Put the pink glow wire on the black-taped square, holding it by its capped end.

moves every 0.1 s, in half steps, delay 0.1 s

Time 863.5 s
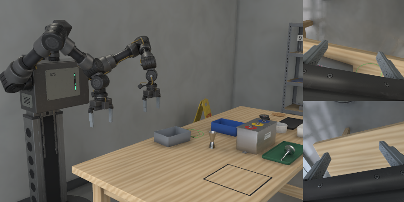C512 R439615647500600500567500574110e391505628 L503620744500600500567500574110e488521796

hold
B502500503
B506500511
B512500522
B518501534
L503502501 B524501545
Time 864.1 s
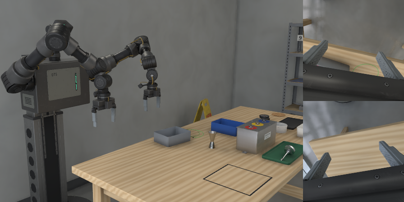C512 R444614648500600500564500577110e396505627 L504619748500600500564500577110e487521799

L502502504 B529501553
R503500501 B533502560
R501500502 B536502568
B540503573
B543503578
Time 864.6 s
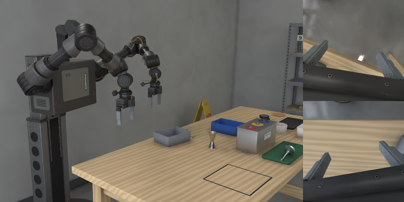C512 R472615660500600500546500589110e427505629 L508619771500600500546500589110e481521816

R502500502 B544503580
L500502502 B543503579
B543503580
B542503578
B539503571
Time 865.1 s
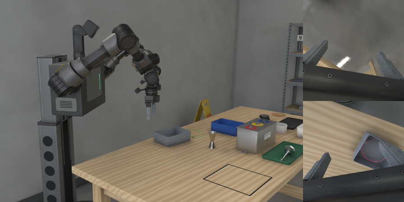C512 R505615685500600500518500598110e470505642 L506620801500600500518500598110e467522836

B535503565
L500498498 B531502557
B527502548
B522501539
R499500498 B517501530
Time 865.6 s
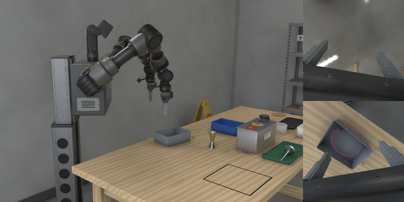C512 R523615709500600500495500600110e500505660 L499620823500600500496500600110e453521849

R499500496 L501498498 B511501519
hold
L499498496
hold
hold
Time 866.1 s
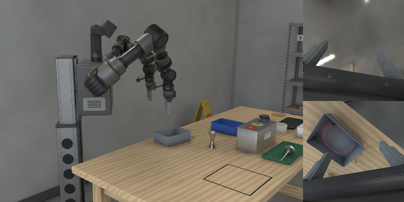C512 R526615714500600500491500600110e508505666 L498620827500600500491500600110e449521851

hold
hold
hold
hold
R493510489500516500460
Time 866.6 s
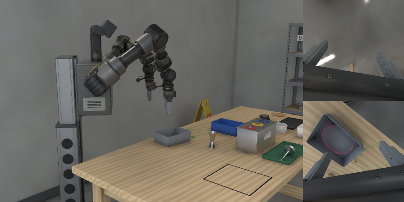C512 R526615714500600500491500600110e508505666 L498620827500600500491500600110e449521851

R490522481500532500460
R486528474500548500460
R487530472500560500460e530528470
R487528472500566500460e536536464
R486528474500564500460
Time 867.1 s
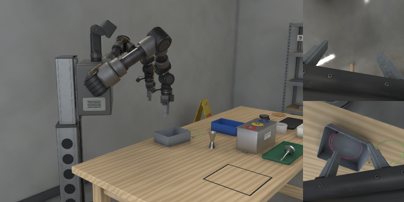C512 R523620709500600500527500596055e512508662 L498620827500600500491500600110e449521851

R487526476500564500462
R487524478500566500500
R488522479500566500500
R488524479500566500500
R488524479500566500500
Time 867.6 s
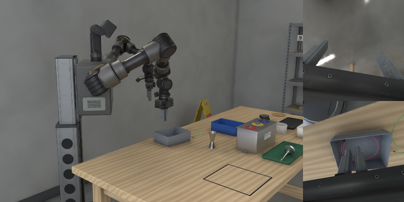C512 R520627703500600500575500566009e518516656 L498620827500600500491500600110e449521851

R487524476500566500500e512520485
R487524476500564500500e511520487
R487528476500564500500e511520487
R487532476500566500500e515530486
R488538479500562500500e517536489
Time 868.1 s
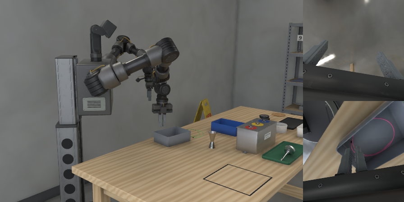C512 R517633698500600500599500514009e521521652 L498620827500600500491500600110e449521851

R492544487500548500500
R495546492500530500500
R497538497
R498528499
R500514500500500500500
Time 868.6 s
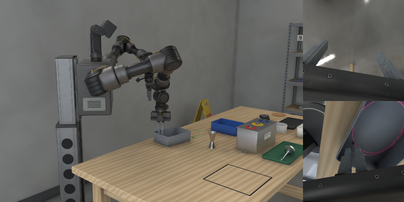C512 R516644695500600500599500484009e525531651 L498620827500600500491500600110e449521851

hold
R500500500
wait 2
R500502500
R500508500
R502512501
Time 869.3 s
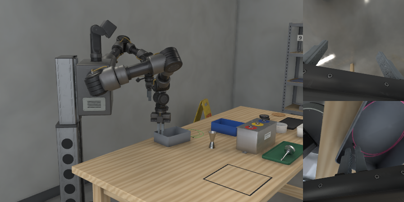C512 R516645695500600500599500484009e526533651 L498620827500600500491500600110e449521851

R501512503
R501512503
R500512500
R500512500
R498512499
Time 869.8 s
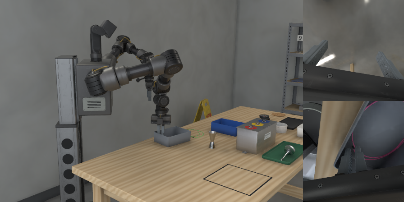C512 R516648695500600500599500484009e526536652 L498620827500600500491500600110e449521851

R498512499e504516499
R500512500e506520496
R500512500e506522496
R498512499e506524496
R498512499
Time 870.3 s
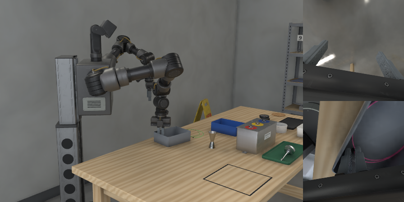C512 R516652695500600500599500484009e528540652 L498620827500600500491500600110e449521851

R500512500
R501510498
R500508500
R500500500
hold
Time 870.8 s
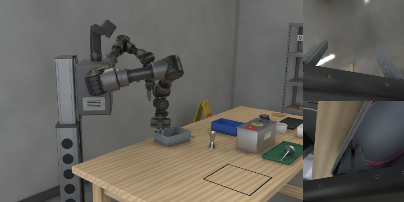C512 R516653695500600500599500484009e528543651 L498619827500600500491500600110e449521851

hold
hold
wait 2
R501506498
R501510498500500500491
hold
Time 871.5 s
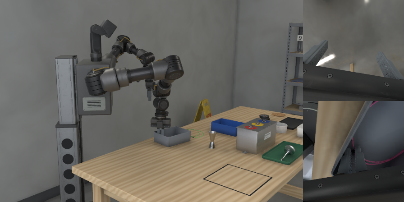C512 R516653695500600500599500484009e528543651 L498620827500600500491500600110e449521851

hold
hold
R498502499
R498470499
R500430500
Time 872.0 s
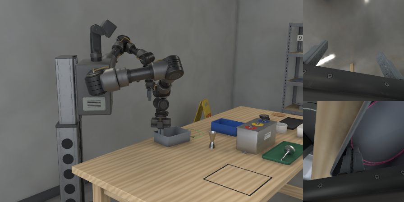C512 R516653695500600500599500484003e528543651 L498620827500600500491500600110e449521851

R502388501
R500364500e465388473
R498356499e455382471
R500354500
R500356500
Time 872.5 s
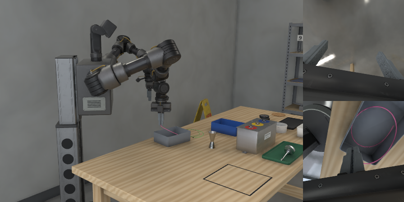C512 R516626695501600500599500484003e522520645 L498620827500600500491500600110e449521851

R500352500
R498354499e432408469
R498354499e428414474
R499354502e425422479
R499364502
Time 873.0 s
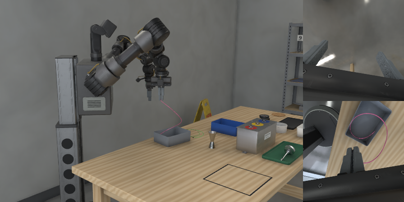C512 R516589695500600500599500484003e506496636 L498620827500600500491500600110e449521851

R500412500
R500462500
hold
hold
hold
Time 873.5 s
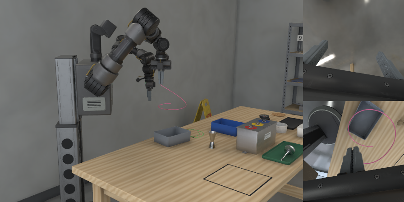C512 R516570695500600500599500484003e496487634 L498620827500600500491500600110e449521851

hold
hold
hold
hold
hold
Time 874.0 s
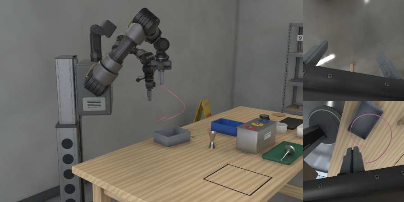C512 R516571695500600500599500484003e496488634 L498620827500600500491500600110e449521851

hold
hold
hold
hold
hold
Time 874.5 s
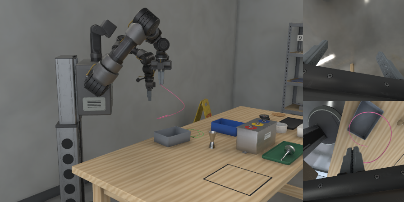C512 R516571695500600500599500484003e496488634 L498620827500600500491500600110e449521851

hold
hold
hold
hold
hold
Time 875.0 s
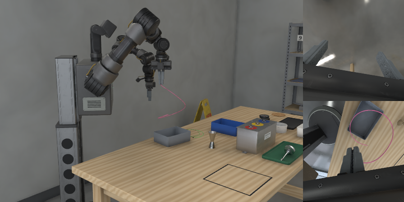C512 R516571695500600500599500484003e496488634 L498620827500600500491500600110e449521851

hold
R513502475499500497500
R528506446497500497500
R544508420497500497500
R553510404496500494500
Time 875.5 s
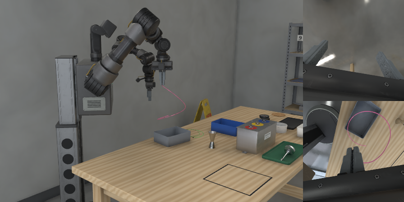C512 R518571691501600499599499484003e496488631 L498620827500600500491500600110e449521851

R559510396496500494500
R559510396496500494500e491506442
R558508398496500494500
R559508396496500494500
R558510398496500494500
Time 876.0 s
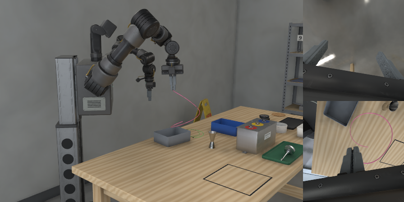C512 R532574665505600496599494484003e495490615 L498620827500600500491500600110e449521851

R558510398496500494500
R558510398496500494500
R561508396498500495500e493516459
R558508398498500495500
R559508396498500495500
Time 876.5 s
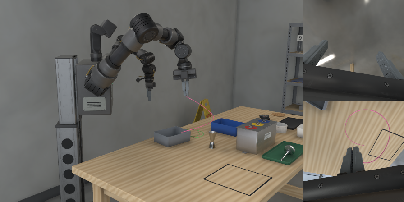C512 R547576639509599494598490485003e494495603 L498620827500600500491500600110e449521851

R561510396498500495500e509530463
R561510396e513536464
R560510398499500496500
R558512398499500496500
R560512398
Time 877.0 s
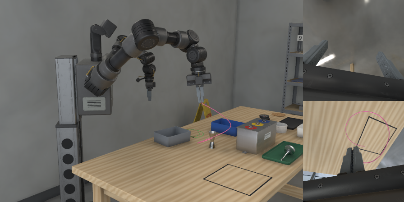C512 R562579613512599493598487485003e496502594 L498620827500600500491500600110e449521851

R559518400e529542491
R555532405
R551552410500500500500
R543572426502500501500
R535590445503500503500
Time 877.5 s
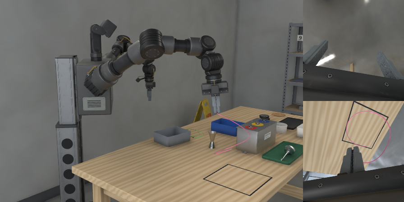C512 R575586588512599494598487485003e504513593 L498620827500600500491500600110e449521851

R523604466502500505500e543588494
R513614481504500508500
R505618491504500508500
R501616496504500508500e529584502
R499616497504500508500
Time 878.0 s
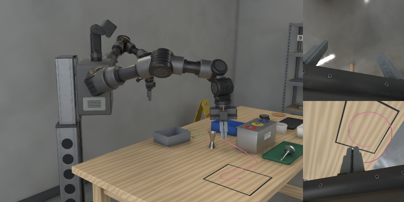C512 R580612579507600497599493484003e514533593 L498620827500600500491500600110e449521851

R499616497505500508500
R501616498504500506500
R503612499501500504500
R501594496
R501572498500500500500
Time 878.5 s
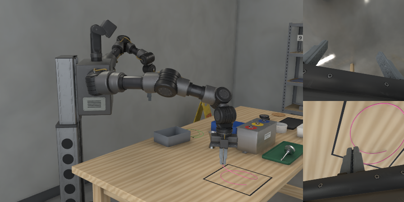C512 R580642579500600500599500484003e521555597 L498620827500600500491500600110e449521851

R501548498
R500532500
R501516498
R500506500
R500500500
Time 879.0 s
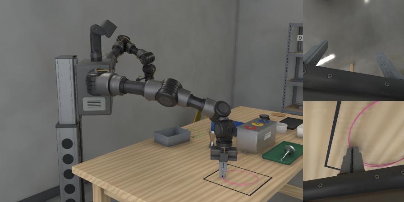C512 R580654578500600500599500484003e522564599 L498620827500600500491500600110e449521851

hold
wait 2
R498500499
R496500499500500500515
hold
hold
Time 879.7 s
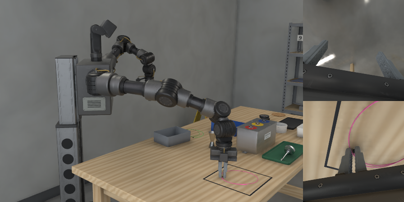C512 R580654578500600500599500484015e522564599 L498620827500600500491500600110e449521851

R498500499
R498496499
R498476499
R499450502
R497422501
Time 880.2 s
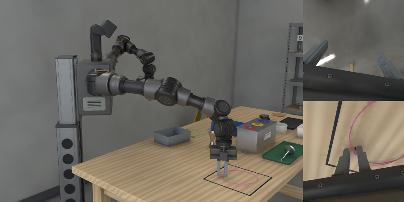C512 R580651578500600500599500484018e521562598 L498620827500600500491500600110e449521851

R492406504
R481402506
R473404511502500501522
R466412513
R467422514499500502540
